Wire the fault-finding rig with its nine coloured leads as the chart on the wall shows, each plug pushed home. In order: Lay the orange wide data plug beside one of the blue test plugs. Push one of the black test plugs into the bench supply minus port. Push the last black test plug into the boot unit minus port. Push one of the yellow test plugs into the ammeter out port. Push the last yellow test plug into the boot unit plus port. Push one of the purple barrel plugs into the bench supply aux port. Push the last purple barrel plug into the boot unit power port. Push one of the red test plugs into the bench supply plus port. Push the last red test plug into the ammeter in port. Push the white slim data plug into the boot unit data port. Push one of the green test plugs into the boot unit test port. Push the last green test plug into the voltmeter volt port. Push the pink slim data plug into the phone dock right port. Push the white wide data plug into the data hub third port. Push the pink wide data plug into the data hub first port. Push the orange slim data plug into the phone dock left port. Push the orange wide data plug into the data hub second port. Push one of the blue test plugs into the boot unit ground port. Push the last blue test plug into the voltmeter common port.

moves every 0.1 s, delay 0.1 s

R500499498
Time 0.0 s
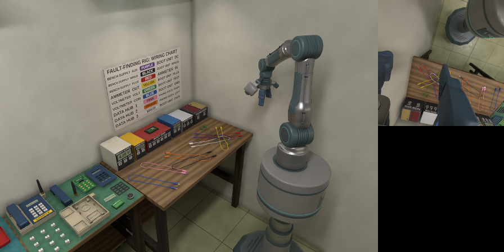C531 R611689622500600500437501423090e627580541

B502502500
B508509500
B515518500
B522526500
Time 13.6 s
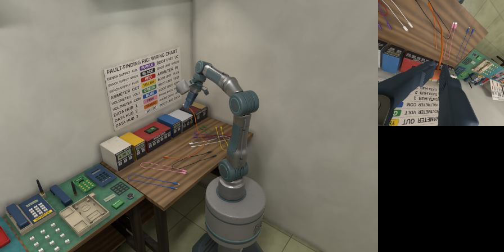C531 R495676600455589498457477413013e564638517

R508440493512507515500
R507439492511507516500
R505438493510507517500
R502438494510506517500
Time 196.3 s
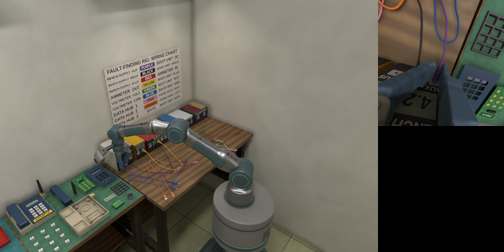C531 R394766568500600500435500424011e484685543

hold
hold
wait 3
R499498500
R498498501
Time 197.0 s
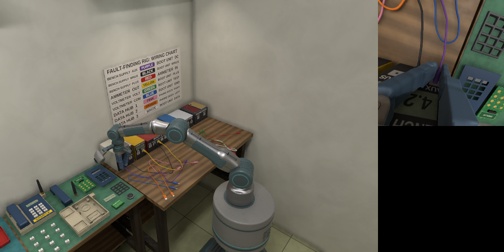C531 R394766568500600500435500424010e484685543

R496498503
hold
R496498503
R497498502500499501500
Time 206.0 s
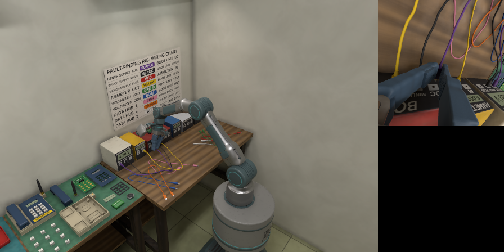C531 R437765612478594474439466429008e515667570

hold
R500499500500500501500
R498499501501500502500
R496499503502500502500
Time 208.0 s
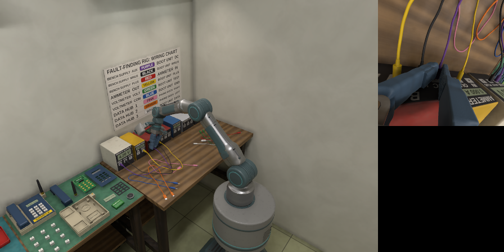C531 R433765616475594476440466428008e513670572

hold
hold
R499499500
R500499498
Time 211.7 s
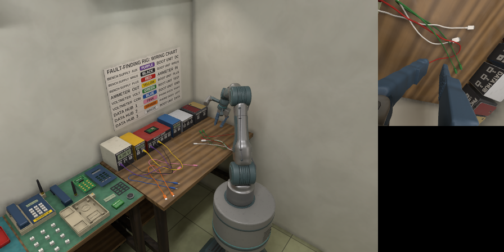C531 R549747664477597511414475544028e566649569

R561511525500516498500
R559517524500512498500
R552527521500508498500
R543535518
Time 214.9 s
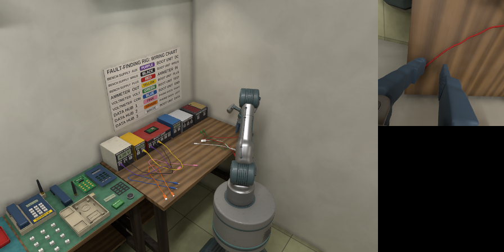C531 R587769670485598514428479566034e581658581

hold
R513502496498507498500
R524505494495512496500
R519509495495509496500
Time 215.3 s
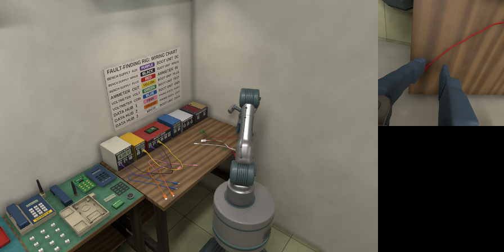C531 R590769669487598513432482571034e581658581

R506512497497504497500
R500512498498501498500
R500509499500500499490
R501504498502499501500
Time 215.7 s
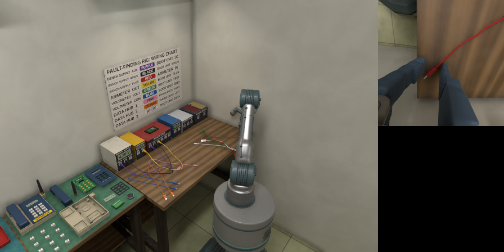C531 R593775669492599509436487576034e582661584

R501500497505500504483
R501500497507500506500
R502499497508500507495
R502499497509500508500
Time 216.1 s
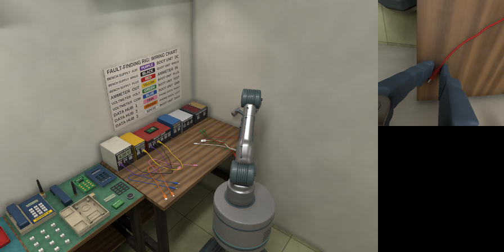C531 R594775668484597518437476574012e585659581

R501499498509500508500
R501499498508500506500
R500500499506500505500
R500503499
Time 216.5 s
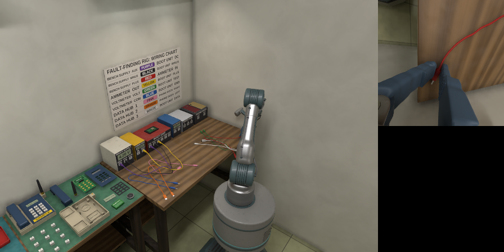C531 R594775668475592529440462570012e587657578

R500506499
R500507499500500500496
hold
R499507500500500501496
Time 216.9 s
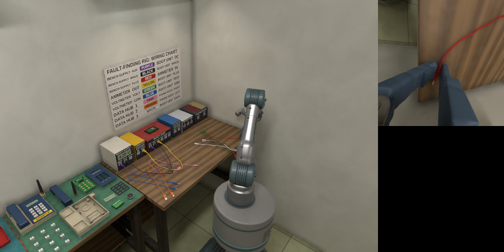C531 R594775667475592530440461570008e588657578

R499506500
R499506500499500500500
hold
hold
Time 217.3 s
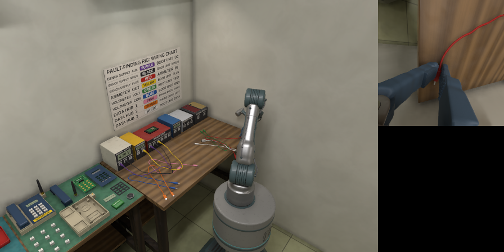C531 R594775667475592530441460570008e588657578

R500503500500500500504
R501500500500500499500
R501503500
R500506499
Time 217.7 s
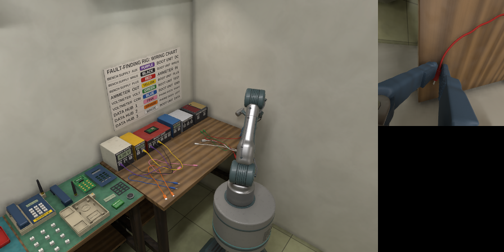C531 R595775668475592531440461570011e588657578

R500507499500500500497
hold
R500507499500500500497
hold
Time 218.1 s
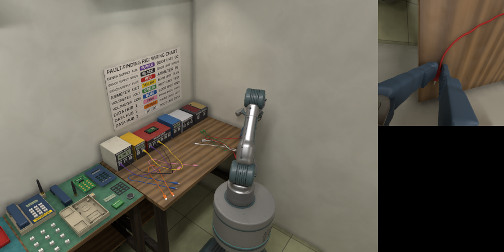C531 R595775668475592530441460570008e588657578

hold
hold
R496499499
R492490500499499499500
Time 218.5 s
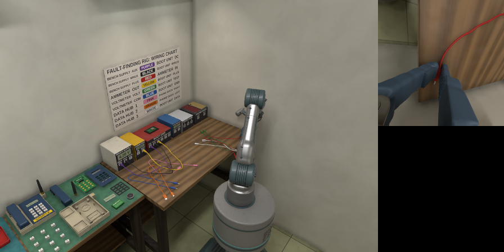C531 R595775668475592531441460570008e588657578

R487478501498498499500
R484468502499498499500
R479462504499497499500
R475458507498495498500
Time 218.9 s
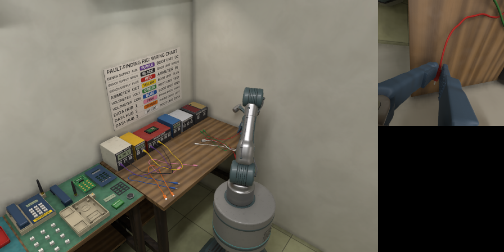C531 R589766669475593528438462569008e584655575

R472457508497493498500
R471457508498492498500
R471457507500491498500
R472456507502490498500
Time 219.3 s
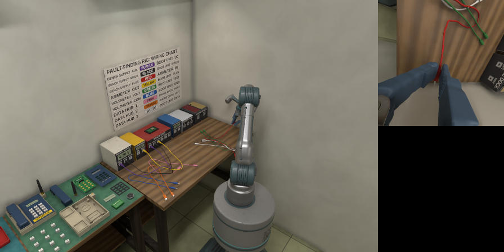C531 R577748673476594523430467564008e578652572

R473455507506490499500
R473454506509490499500
R474453504512490499500
R475453503513490499500
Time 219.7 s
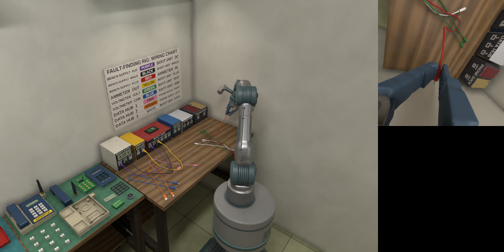C531 R564727676475592530420463547008e572647564

R476452502513490499500
R477451502513490499500
R478450500514490499500
R479450498514490499500
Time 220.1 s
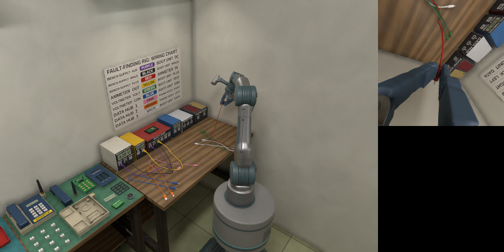C531 R554707677472586543413458527008e569643555

R480450496514490499500
R481450495514490498500
R482448494515491498500
R482447492515491499500
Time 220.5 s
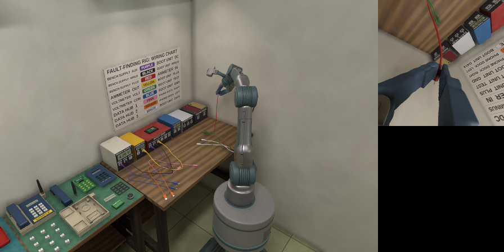C531 R546689676468578554410457507008e568641547

R484448491515491499500
R485449490515491498500
R485449489515491498500
R486448487515492498500
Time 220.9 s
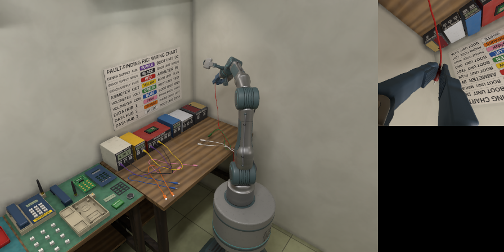C531 R539667672462565565409461486008e568638538

R487448486515492499500
R487448486516492499500
R488448486516493498500
R488448484515494498500
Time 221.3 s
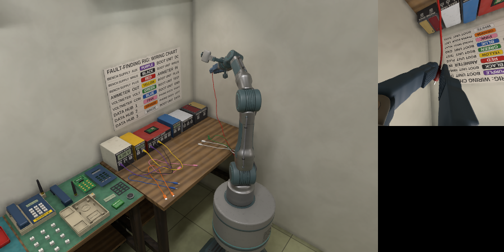C531 R533643666455549575411470466008e568637528

R488448483515494498500
R489447483516494498500
R490449482514494498500
R490449481512494498500
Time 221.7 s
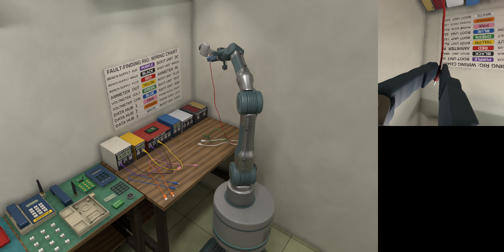C531 R528621659449534579414482453008e568637522

R490452482508494497500
R492456483504495496500
R494467487502497496500
R496477490501498498500
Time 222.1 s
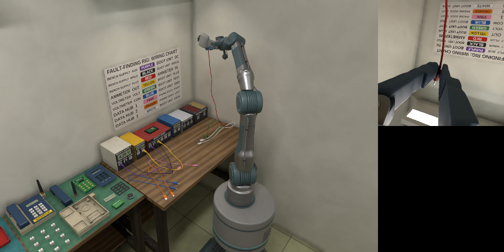C531 R525603653446531578416491446008e567637525

R498488494
R500495497501499500500
hold
hold
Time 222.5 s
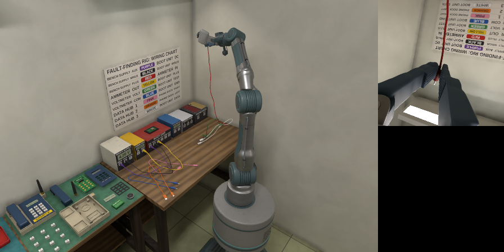C531 R524601652445531578417492445008e567637527

hold
hold
hold
R501498497
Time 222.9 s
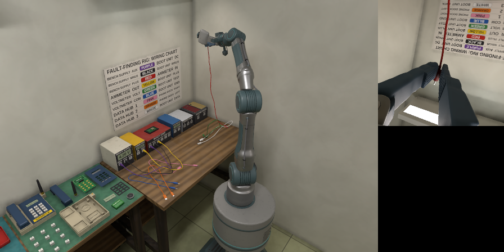C531 R524601652445531578417492445008e567637527

hold
hold
R500499498
hold
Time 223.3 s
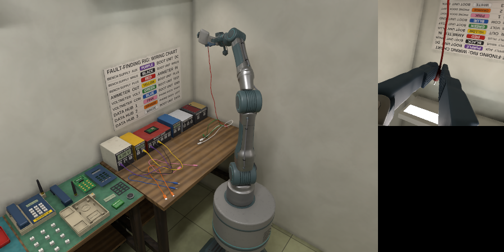C531 R524601652445531578417492445008e567637526

hold
hold
hold
hold
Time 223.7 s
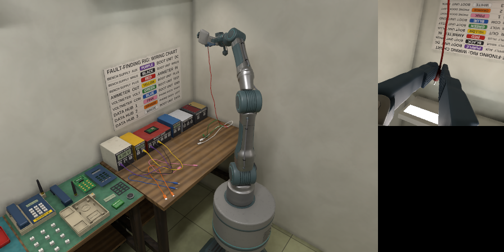C531 R524601652445531578417492445008e567637526

hold
hold
hold
hold
R497492489500499501500
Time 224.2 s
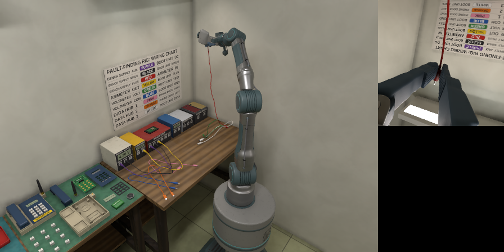C531 R524601652445531578417492445008e567637526

R494486480500498501500
R493482474500497501500
R492483474499497501500
R492485475499497501500
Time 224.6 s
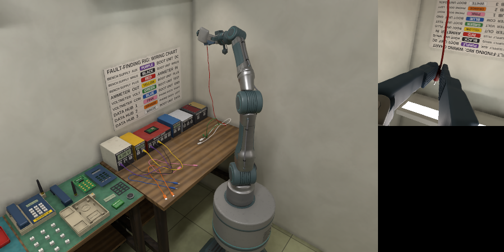C531 R522596645443530576419491443008e568637524

R492485474500497501500
R492486472500497502500
R492487472499496502500
R492488472499496502500
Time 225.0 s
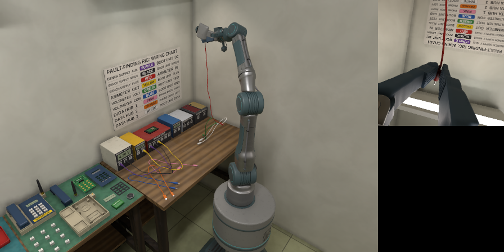C531 R518590633439530573422488439008e568637520

R492489473499496502500
R492491473499496502500
R493492476499497502500
R496494485
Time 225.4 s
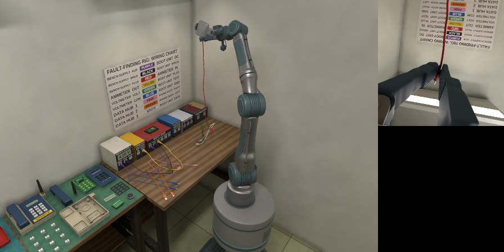C531 R515587624434529570425485436008e569637516

R499497494500499500500
hold
R501499499500499500500
hold
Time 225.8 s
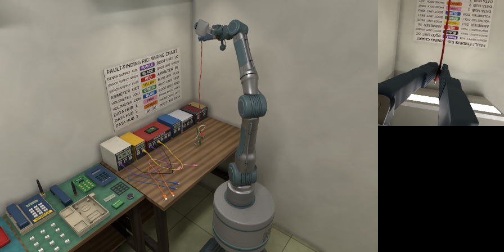C531 R514586620433529569426484434008e569637515

hold
R501499499
hold
hold
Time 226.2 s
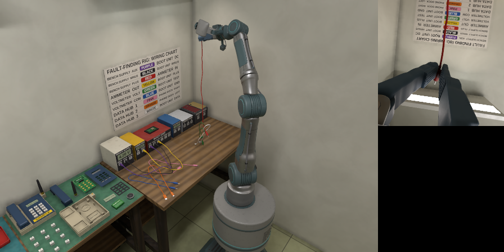C531 R514586620433529568426484434008e569637515

hold
hold
hold
hold
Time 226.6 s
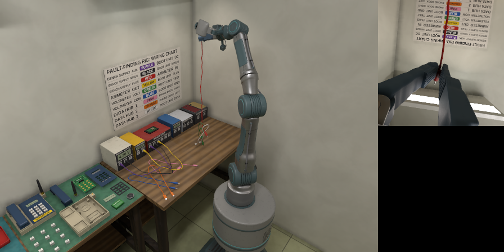C531 R514586620433529568426484434008e569637515

hold
hold
hold
R501498498
